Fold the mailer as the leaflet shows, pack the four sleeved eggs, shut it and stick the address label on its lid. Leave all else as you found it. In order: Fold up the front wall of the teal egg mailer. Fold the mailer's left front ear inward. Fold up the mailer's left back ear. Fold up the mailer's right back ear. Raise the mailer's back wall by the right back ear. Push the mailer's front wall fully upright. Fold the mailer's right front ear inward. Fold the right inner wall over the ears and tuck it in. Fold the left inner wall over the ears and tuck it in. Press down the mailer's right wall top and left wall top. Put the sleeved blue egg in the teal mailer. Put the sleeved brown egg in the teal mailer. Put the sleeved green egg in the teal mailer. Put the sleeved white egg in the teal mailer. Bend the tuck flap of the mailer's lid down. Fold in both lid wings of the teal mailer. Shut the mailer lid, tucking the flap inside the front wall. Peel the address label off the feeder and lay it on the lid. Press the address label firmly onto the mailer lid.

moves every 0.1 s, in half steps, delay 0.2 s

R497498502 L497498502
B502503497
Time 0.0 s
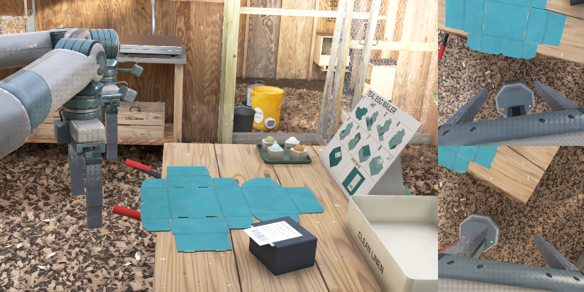C520 R441608462500600500543500410128e415555382 L429618566500600500543500410128e386564638

B508512490
B517523480
B525534471
L501502509 B532542464
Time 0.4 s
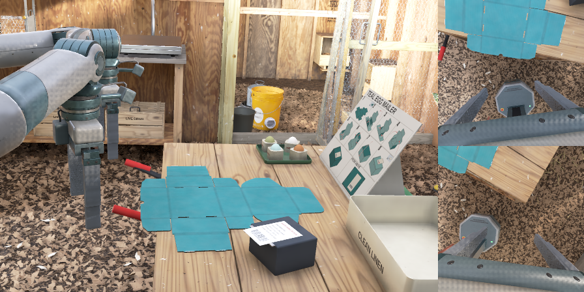C520 R440609463500600501540501408128e412554385 L431617567500600501540501408128e391564642

B536548459
R497498499 L497498499 B538550457
B537549457
B534544460
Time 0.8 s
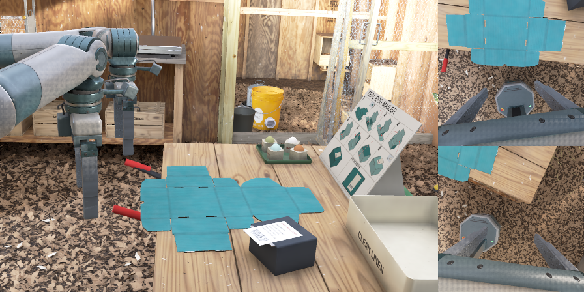C520 R439608473500600500529500404128e402554398 L442618577500600500529500404128e410564655

B529538465
B522530474
B514520483
hold
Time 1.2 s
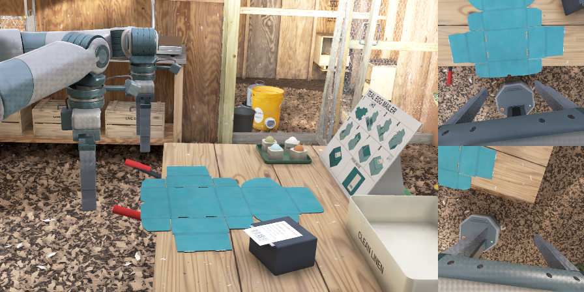C520 R439609480500600500519500402128e394555409 L453618584500600500519500402128e429564664

hold
hold
hold
hold
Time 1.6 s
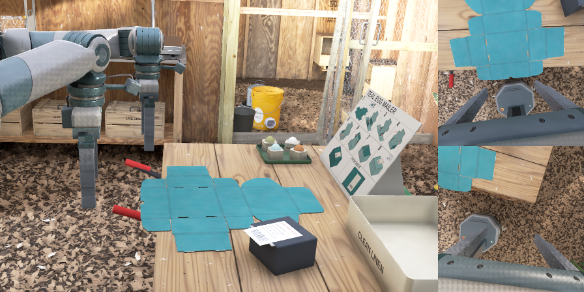C520 R438608480500600500518500402128e393555410 L453618583500600500518500402128e431564664

hold
hold
hold
hold
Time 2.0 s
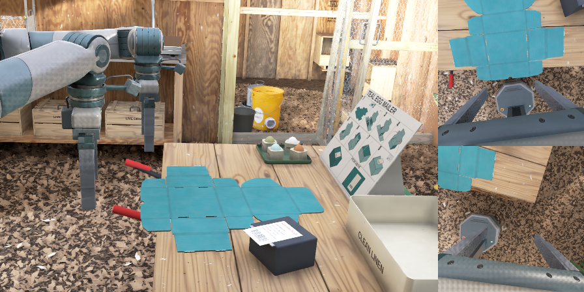C520 R439608481500600500518500402128e393555411 L454618584500600500518500402128e431564665

hold
hold
hold
hold
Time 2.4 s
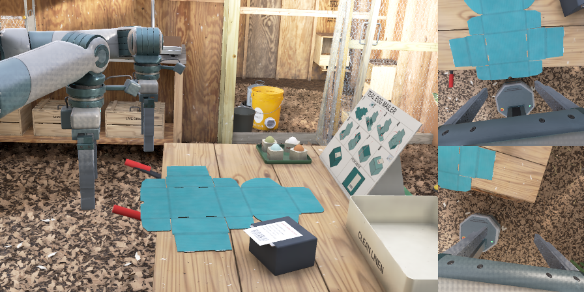C520 R439609480500600500518500402128e393555411 L454618584500600500518500402128e431564665

R497504502e503508501 L497506502e501508497
R496518500e503520501 L496518500e501522497
R497534499e501532502 L497534499e501536497
R498548501e501544502 L498548501e501550497
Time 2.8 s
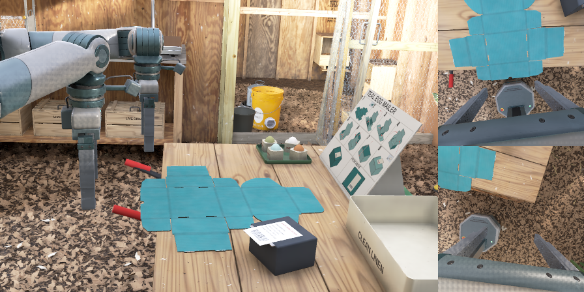C520 R439610481500600500518500402128e393556411 L454619584500600500518500402128e431565665

R499558503e503554501 L498560501e502560499
R498554504e503552501 L497554502e502556499
R497550502e503548501 L497550502e499550498
R497544502e501544502 L497544502e502546499
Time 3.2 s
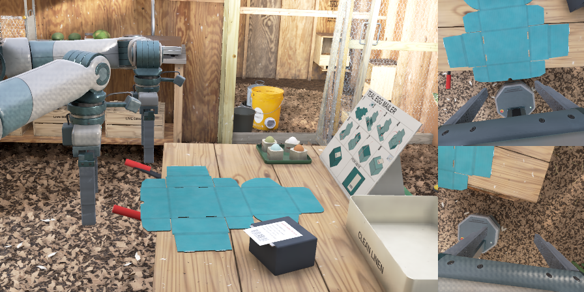C520 R439619481500600500518500402128e393564410 L454629584500600500518500402128e431574665

R497544502e501548502 L497546502e501550497
R498548501e503552501 L498550501e501554497
R498546501e503550501 L499548503e501552497
R498544501e503546501 L498544501e501546497
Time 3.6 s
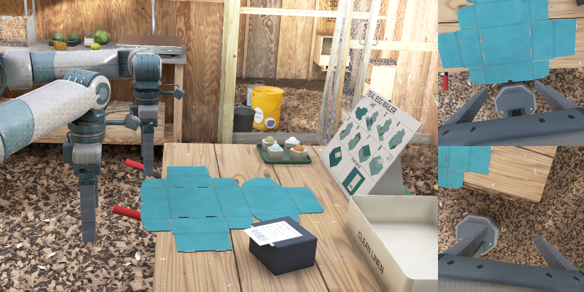C520 R439627481500600500518500402128e393573410 L453637584500600500518500402128e431582665

R497542502e501544502 L497540502e501544497
R497546502e503548501 L497544502e501548497
R498542501e503546501 L498542501e501548497
R498540501e503544501 L498542501e501546497
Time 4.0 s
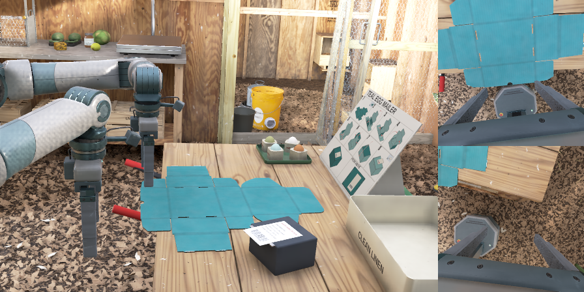C520 R439636481500600500518500402128e393581410 L453645584500600500518500402128e431590665

R498536501e501540502 L498538501e501542497
R497526502e504536502 L497528502e501536497
hold
hold
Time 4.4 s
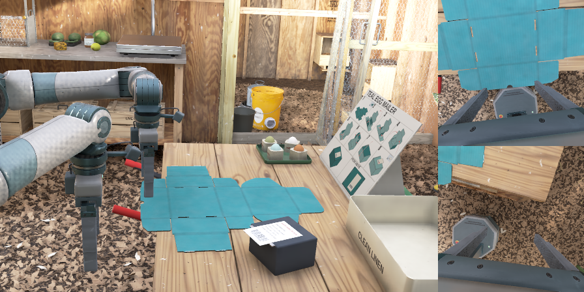C520 R439642480500600500518500402128e393588410 L454652584500600500518500402128e431597665

R498500501
hold
hold
L498500501
hold
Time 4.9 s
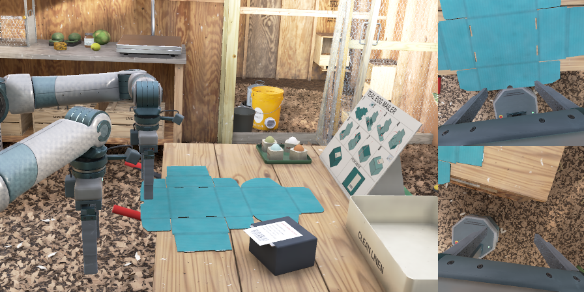C520 R439643480500600500518500402128e393589411 L454652584500600500518500402128e431598665

R503484512502500499500 L498488501499496498500
R511468529504500500500 L497474499496490498500
R528464560508502497500 L494464502493478497500
R546478592512502497500 L490468504491466496500
R558494615515502498500e582448555 L485478507489458498500
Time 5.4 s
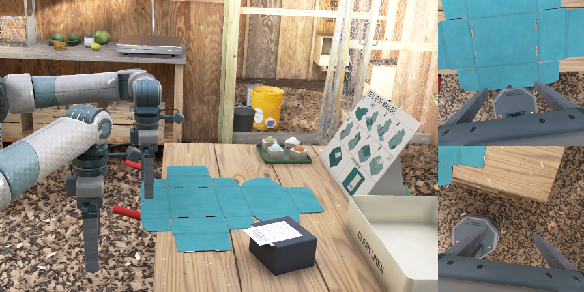C520 R440640483500600502518502402128e396586412 L454650584501600499521499402128e431596665

R566506627517502497460e586452562 L480486510489454498460
R567510628517504497460e587460566 L479490511490452499460
R567510628518504495460e586472569 L475492513490452499460
R567512628518504495460e583476571 L476496515493452500460
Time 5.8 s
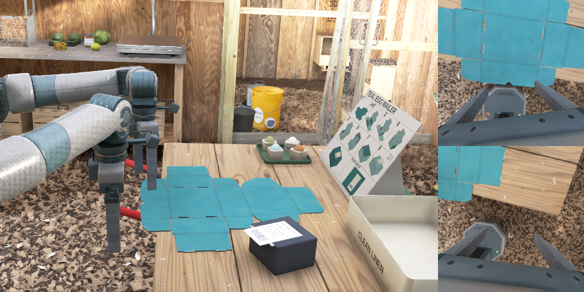C520 R450639502501600510517509402111e411578422 L451646585503600494545493411099e429596670

R567512628520502494460e580482575 L476500518493454500460
R568512630518502495460e579488576 L480502520494454502460
R567510628518502495460e576496580 L482502523495452503466
R568510630519504497481e574500583 L483504525496452505500
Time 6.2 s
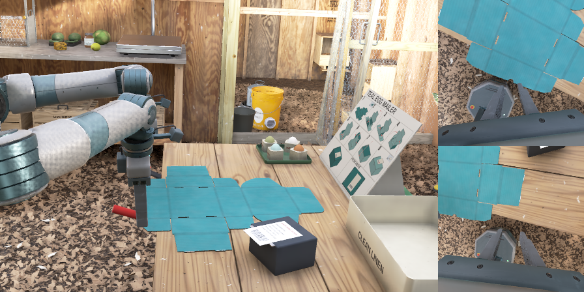C520 R462642523503598520515519403033e425574435 L448646587506599490568489427020e426596675

R567510628519504497500e569504584 L483504525498452504500
R567510628520504494500 L484504524498452504500
R567510628520502494500 L484506524499452503500
R567510628520502494500 L484508524500452504500
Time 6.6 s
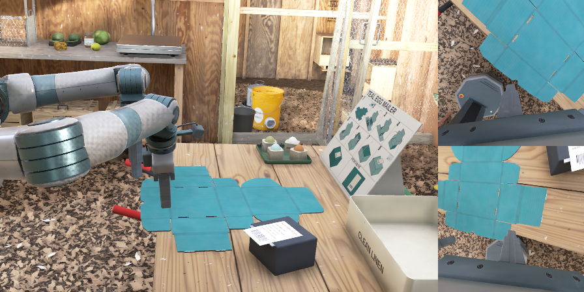C520 R474644545504595530513529405000e437574450 L445647591507599490586489450000e424596680

R567512628518504495500e558522591 L484510524503452505500
R567514625518504495500e553526592 L485510526503452505500
R566518624518504495500e550530594 L485512526505452504500
R554528601517502497500e540538574 L486516523507454503500
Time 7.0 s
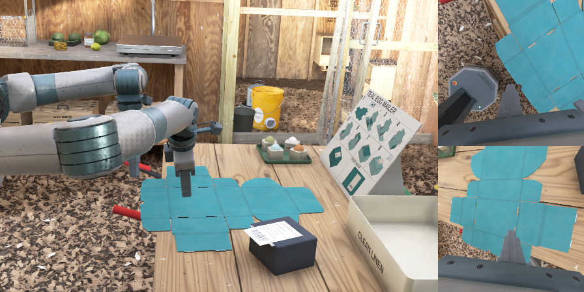C520 R485646567507592540513539409000e447577465 L443648595507600493597492476000e423596682

R538540571512502497500 L487520517509454504500
R521538537 L490526511507462503500
L493532504506472501500
L497528502503484501500
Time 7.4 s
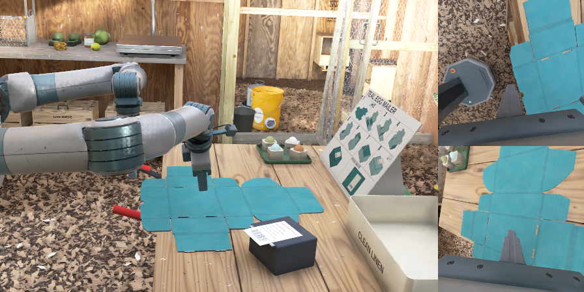C520 R494651583508588547512546412000e452583475 L441652599506600498600494504000e423596682

R498500501
hold
L498500501
hold
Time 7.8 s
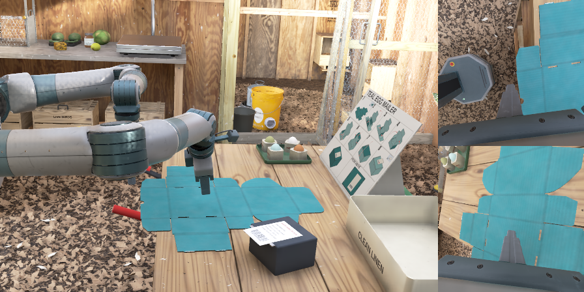C520 R495653584509587548512547412000e453583476 L441656599505600501599495513000e423598682

hold
hold
hold
R497496499 L497498499
R496496500
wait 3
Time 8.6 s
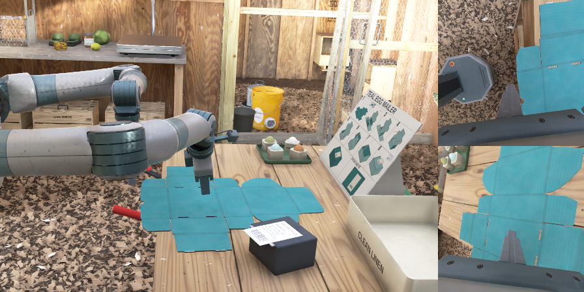C520 R495653584509587548512547412000e453583475 L441656599505600501599495513000e423598682

R500512500 L498512501
R500526500 L501526502
R501536502 L501536502
R501538502 L504536502e501520497
R501534502502500499500 L502532503e503516501
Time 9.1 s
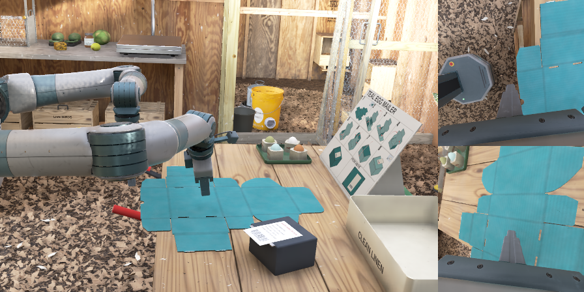C520 R495656584509588548512546412000e453585476 L441659599505600500599495513000e423600682

R497532499 L501526502
R497532499 L506518501
R497530499 L513508501
L521502503
